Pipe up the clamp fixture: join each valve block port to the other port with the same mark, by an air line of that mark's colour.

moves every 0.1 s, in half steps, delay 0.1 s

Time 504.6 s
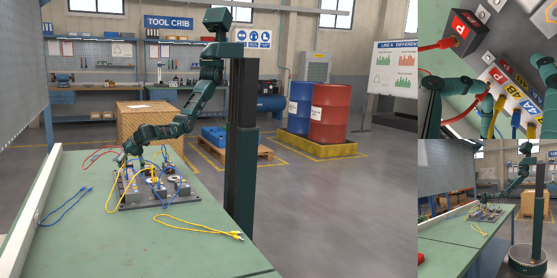C514 R405623605459590515541533415055t500488636i568539654m485509638e470576638

R501512498509500499500
R499512502496500499500
R501510504485500499500
R501510504496500501500
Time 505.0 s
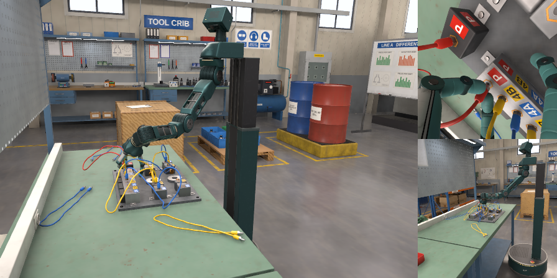C514 R405624605460590515541532415055t500488636i568539654m485508638e470575637

R502510501511500499500
R502510501509500499500
R503508503499500497500
R501504503
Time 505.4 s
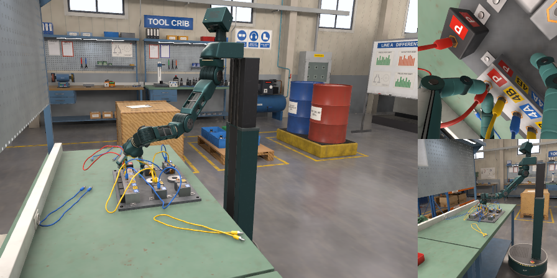C514 R405625605459590516541534415055t500488635i568539654m485508638e470575637

R501500503
R500498500
hold
hold
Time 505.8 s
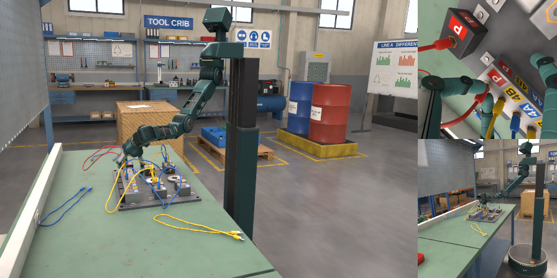C514 R405624605460590516541533415055t500488636i568539654m485508638e470576637

hold
hold
Rt500475506i498499498m502499498
Ri493496498
R501500503i492495499
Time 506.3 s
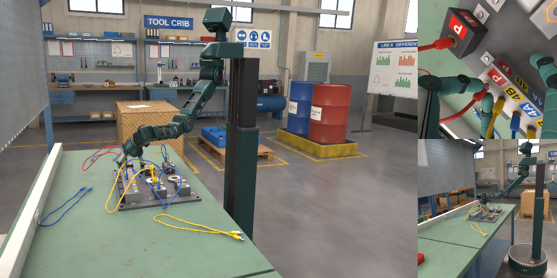C514 R405624605460590515541533415060t500477639i566538653m487508637e470576637

Ri490494500
Ri489494500
Rt500500501i490494500
Rt500499502i490494500
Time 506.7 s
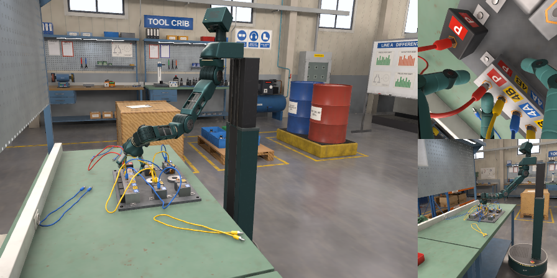C514 R405624605460590515541533415060t500463642i554531652m486508637e470576637

Ri489494500
Ri490494500
Ri490494496
Ri490494491
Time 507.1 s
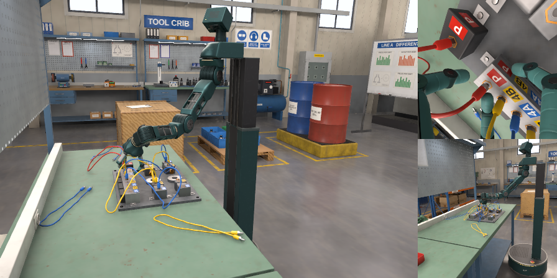C514 R405624605460590515541533415051t500462644i542524652m486508637e470576637

Ri490494487
Rt500503499i496498501m503498498
Rt500508497i491495503m508495495
Rt500512495i485491502m512493491
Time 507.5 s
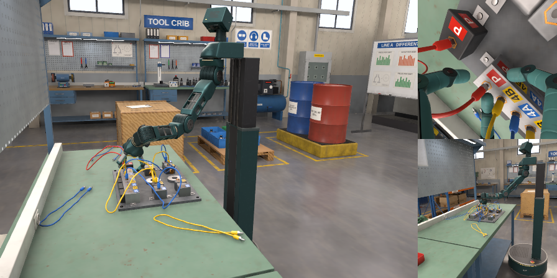C514 R405624605460590516542533415045t500464643i535520646m486508637e470576637

Rt500510496i482490497m512493491
Rt500505498
Rt500501500
Rm506496496
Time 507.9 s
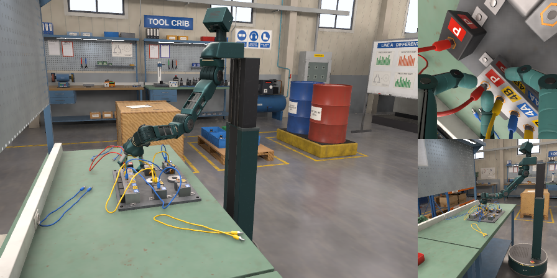C514 R406624605461591516542533415031t500475639i533519649m493504632e470576637

hold
R494502500499500504500
hold
hold
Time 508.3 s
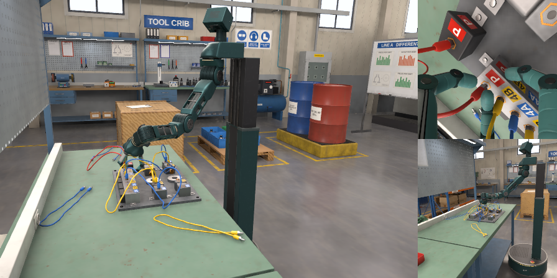C514 R406624605461591516541533415031t500475639i533519649m494504632e470575637

hold
hold
hold
hold
hold
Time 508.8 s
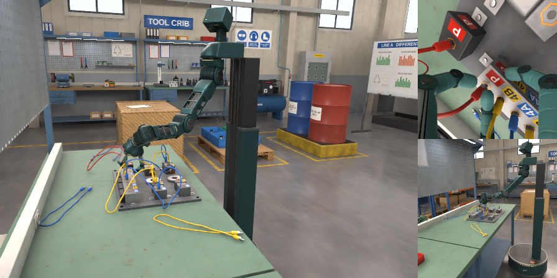C514 R406624605461591516541532415031t500475639i533519649m494504632e470575637

hold
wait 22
R490502499
R488500498499500497500
R488496498494502487500
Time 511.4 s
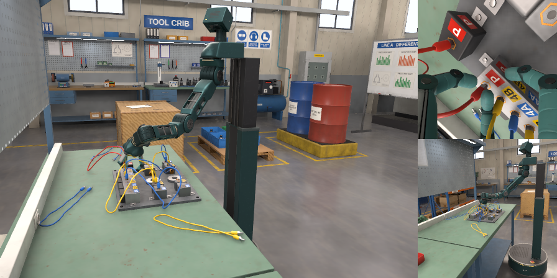C514 R406624605461591516541532415030t500475639i533519649m494503632e470575637

R486492498488504479500
R486488498487504477500t500502499i482490488m509495497
R486484498485504476500t500507492i480489480
R484482497485504476500i481489481
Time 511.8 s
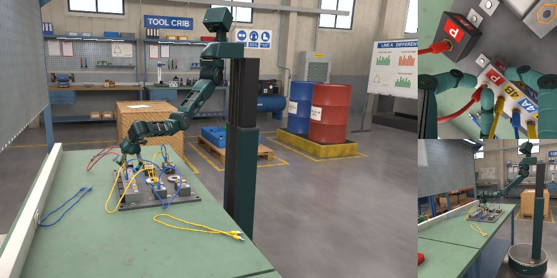C514 R405624605476596512544521413026t500475639i532519649m499501629e465572637

R482484496485506476500t500504495i484491486m503499500
R490492499488506473500t500506499i492495493m492504502
R492494499490504478500i497498498m505497500
Rt500506499i498499499m505497501
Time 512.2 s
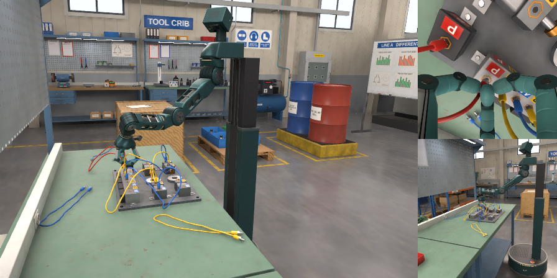C514 R404621604495600502543504410010t500482633i514508631m505497627e457566637

R497500501t500504499i499500501m505497503
Rt500503499i500500502m500500504
Rt500503500i501501503m497502505
R500506500t500502500i502501502m495503505
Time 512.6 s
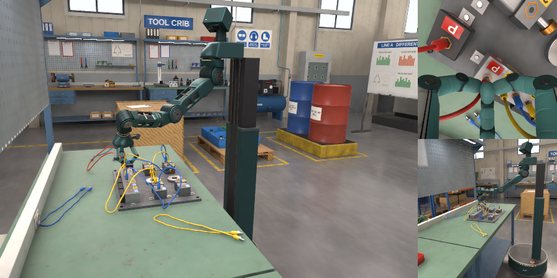C514 R404620605499600500542501409012t500483635i514508632m508495629e455564637

R500508500i502501502m495503506
R500512500t500501500i502501501m495503506
R500516500i502501501m494503506
R500518500i502501501
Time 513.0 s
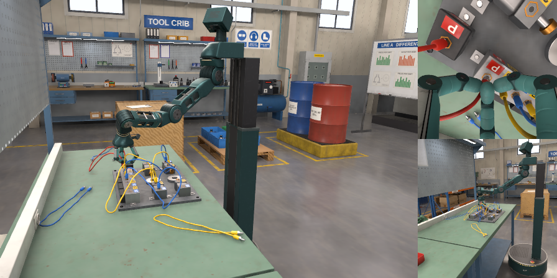C514 R403620604499600500542501409012t500483636i516509635m507496629e455564637

R500520500i502501501
Rt500500501
Rm493504508
R501518503
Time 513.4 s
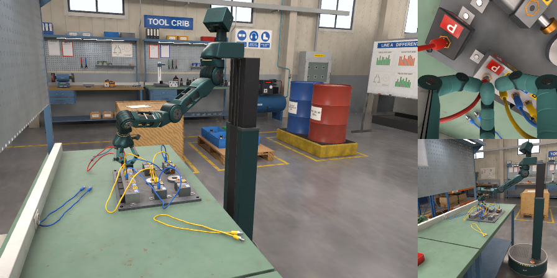C514 R403621604499600500542501409014t500483636i518510636m507496628e455563637

hold
hold
hold
Rt500501499
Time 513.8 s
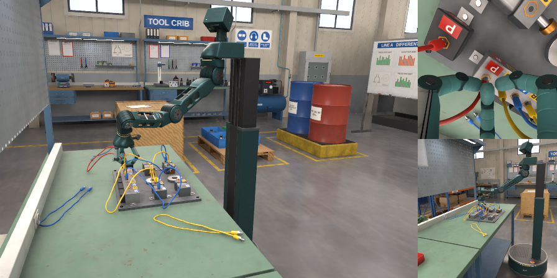C514 R404621604499600500542501409014t500482637i518511636m507496628e455564637

R497514501t500500499m492504508
R497508501t500499500m486508509
R497504503t500498500i500500501m479512509
R497500503t500497500i499500501m477513508
R495498503t500498500m478513507
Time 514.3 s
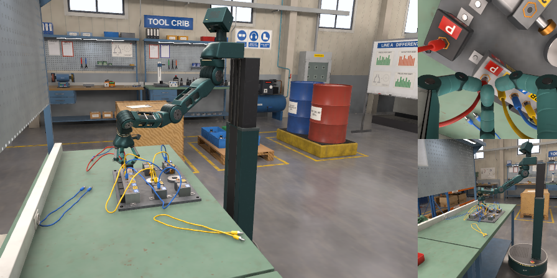C514 R404620604499600500542501409011t500482636i518511636m501500630e455564637

R494498500m479512508
R496498501m485509505
R498496499m498501501
Rm504498499
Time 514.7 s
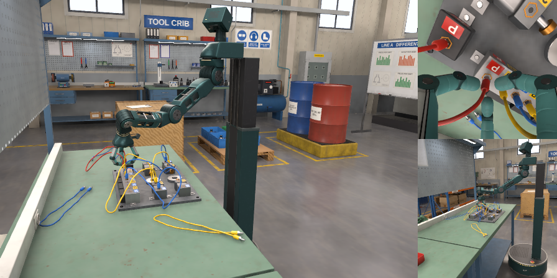C514 R403620605500600500542500409028t500479636i518510637m477513637e455564638

R502498501m506497499
hold
R500502500
hold
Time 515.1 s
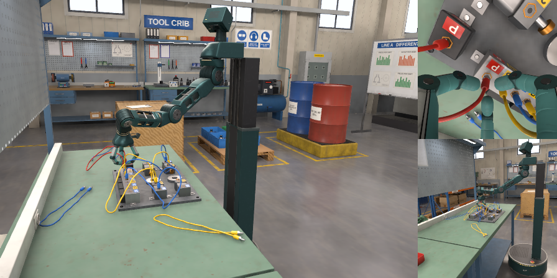C514 R404619605500600500542500409025t500479636i518510637m481511637e455564638

hold
hold
hold
hold
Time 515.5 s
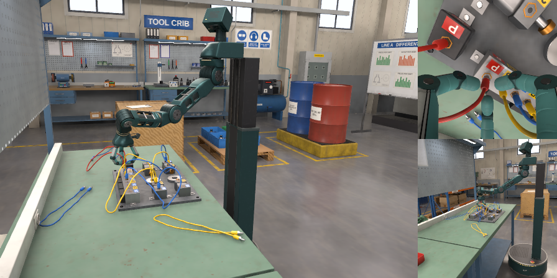C514 R404619605500600500542500409025t500479636i518510637m482510637e455564638

hold
R500508500t500502500i497498500m502499500
R500514500t500500499i498499499m502499499
R500516500t500503498i495497497m505497497
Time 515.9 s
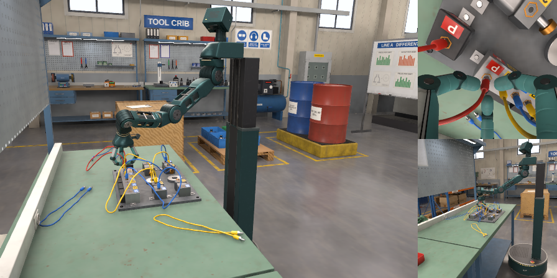C514 R404621605500600500542500409023t500480636i516509637m483510637e455564638

R500512500t500503500i498499500m503498500
R500506500t500502499i496498498m503498498
Rt500500501i500500501m500500501
Rt500501500i499499500m501499500
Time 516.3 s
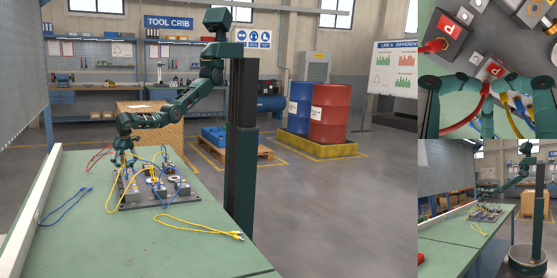C514 R404623605500600500542500409015t500483635i513507635m486508635e455564637

Rt500504498i495497497m506497497
Rt500508495i490494493m511494493
Rt500513492i484491487m516491487
Rt500514490i484491486m517490485
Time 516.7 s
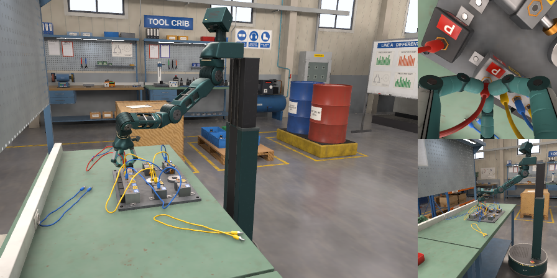C514 R404623604500600500542500409009t500485634i509505633m489506634e455564638

Rt500511493i487493490m514492488
R501500503
R501506503
R501512503503500499500
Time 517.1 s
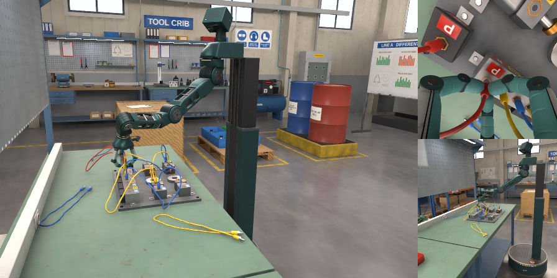C514 R404623604500600500542500409008t500486635i509505633m489506634e455564638

R503516503t500512491i485492487m517490486
R503520503t500514490i483490485m519489484
R503526505501500496500t500516488i481489482m520488481
R504530506
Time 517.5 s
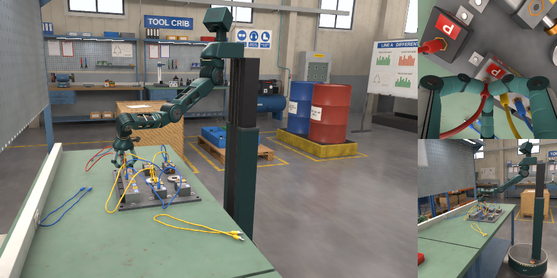C514 R404624604500600501542501409008t500486634i509505633m489506634e455563637

R504528506503500497500m521488480
R504530506
hold
hold
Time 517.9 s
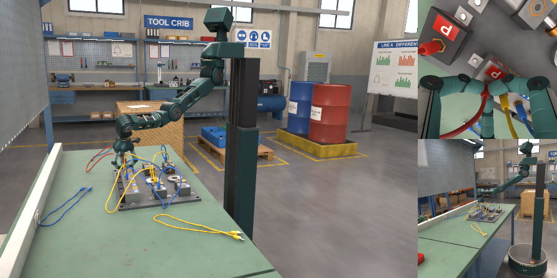C514 R404625605500600501542501409009t500486634i509505632m489507634e454562636

R501516504501500498500
R499506502
R499504502500500500500
R499504502
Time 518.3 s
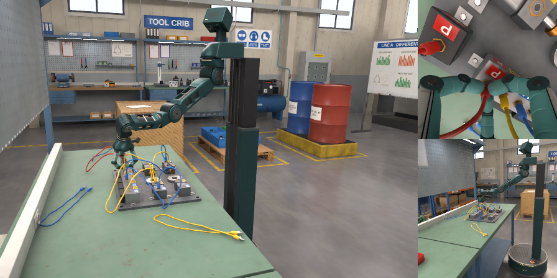C514 R404625605500600501542501409008t500486634i509505633m489506634e455563637

hold
hold
R500500500
hold
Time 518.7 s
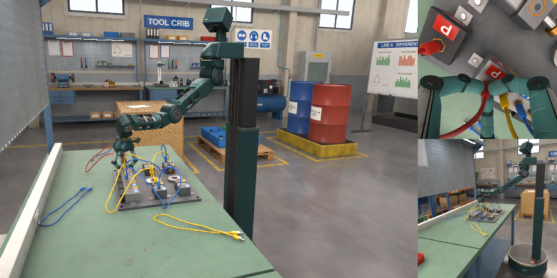C514 R404625604499600501542501409008t500486634i509505633m489506634e455564637

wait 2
Rt500510493i488493490m514492489
Rt500502499i497499499m503498499
Rt500499500i501500500m499500500
Rt500498500i501501500m499501500
Rt500498500i502501500m498501500
Rt500497500i503501500m498501500
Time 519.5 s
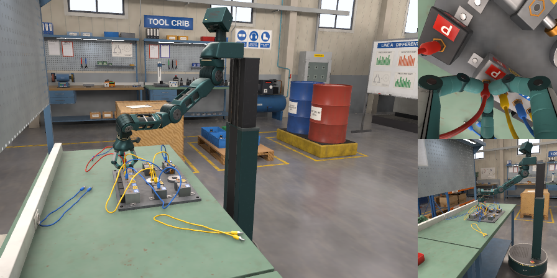C514 R404625605500600501542501409011t500484634i510506633m488507635e455564637

Rt500496500i503502500m496502500
Rt500497500i504502500
Rt500498501i505503502m497502501
hold
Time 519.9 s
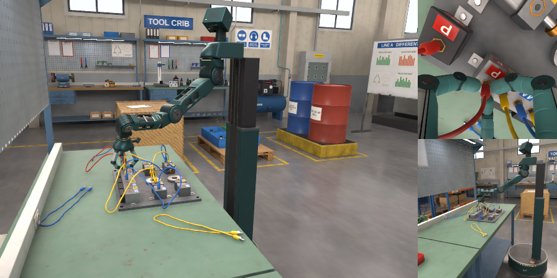C514 R404625605500600501542501409019t500480634i513508633m484509635e455564637

R497490501499500497500t500499501i503502502
R497462501501500490500t500500501m499501501
R497434501502500482500t500500501i501501501
R494416498499500477500
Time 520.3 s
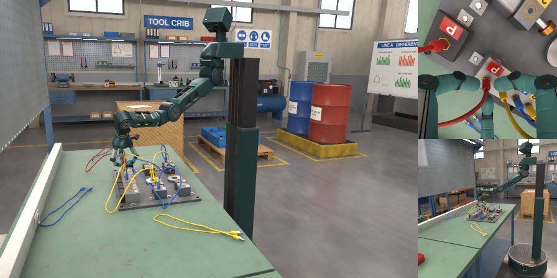C514 R404619605505600501542499409023t500480636i517510636m483510636e454561637

R491408495497498472500
R489406501484498465500
R486412510468500458500
R486428518457500457500
